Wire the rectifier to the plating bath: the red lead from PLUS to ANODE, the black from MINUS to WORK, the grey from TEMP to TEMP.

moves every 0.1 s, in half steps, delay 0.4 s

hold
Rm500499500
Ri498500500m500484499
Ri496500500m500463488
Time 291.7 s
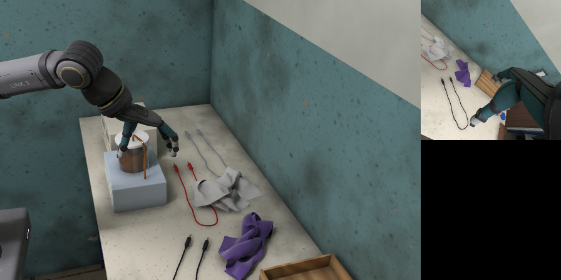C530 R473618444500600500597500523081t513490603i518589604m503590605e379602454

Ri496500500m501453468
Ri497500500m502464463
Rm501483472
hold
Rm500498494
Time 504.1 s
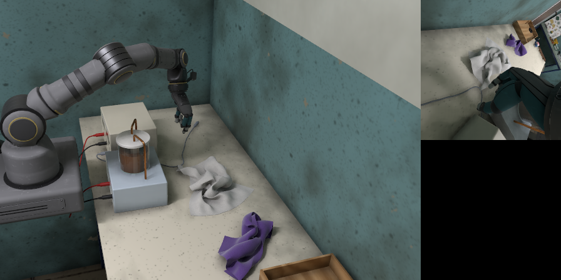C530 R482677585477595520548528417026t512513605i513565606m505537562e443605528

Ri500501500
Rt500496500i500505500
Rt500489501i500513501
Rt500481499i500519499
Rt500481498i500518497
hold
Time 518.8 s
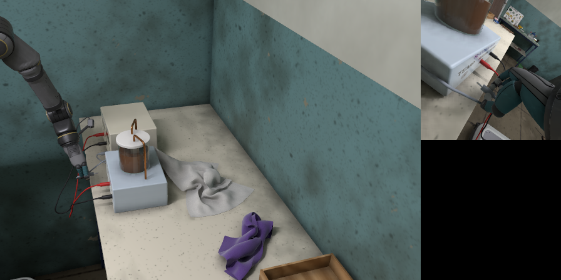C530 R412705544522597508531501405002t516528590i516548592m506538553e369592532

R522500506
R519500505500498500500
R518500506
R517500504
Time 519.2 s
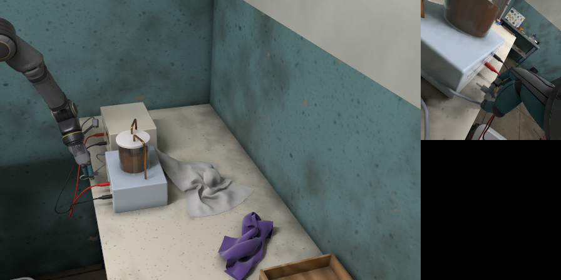C530 R416705546520598507533500406002t516528590i516548592m506538553e370594532

R515498505
R512498503t501506498i501495497
Ri501494497
R504500500i500495497
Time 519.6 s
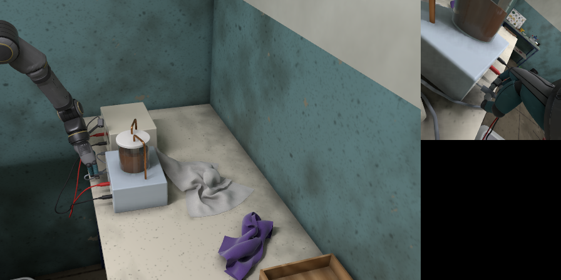C530 R419705547519598507534500406002t515528590i516548592m506538553e371595533

Ri501494497
Rt502507497i501493496
Rt502508497
R499498498t502509496i502492495
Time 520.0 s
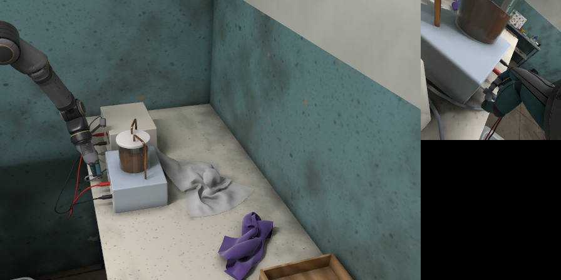C530 R421705547519598507534500406002t514528590i516548591m506538553e372596533

R492498497
R487500495
R485500495t502507497i501493496
R487500495t501504499i500495498m500500499
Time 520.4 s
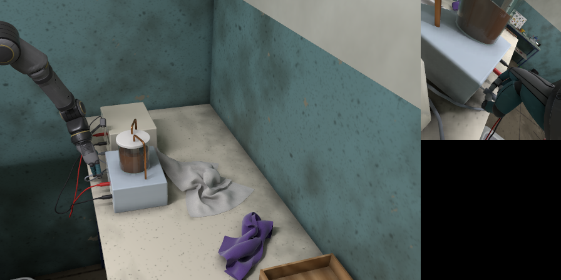C530 R421705547519598507534500406002t514528590i515548591m506538553e372596533

Rt501503499i499496498
Rm500501500
Rm500500501
hold
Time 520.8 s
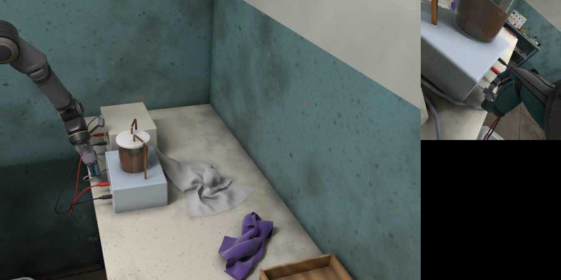C530 R419705547519598507534500406001t515529590i517548591m506538553e371595533

hold
R503496501499502503500
R505494502500504504500
R510492502
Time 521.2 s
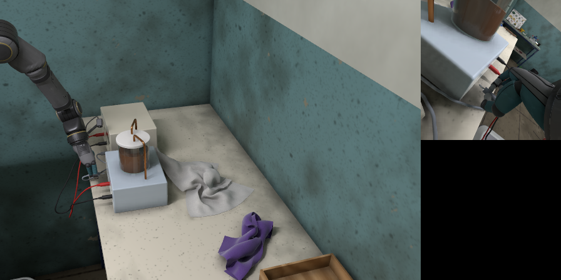C530 R418705546519598507534500406002t516528591i515548591m506538553e371595533

R514494503500502504500
R517496504
R517500504
R517500504
R515500505
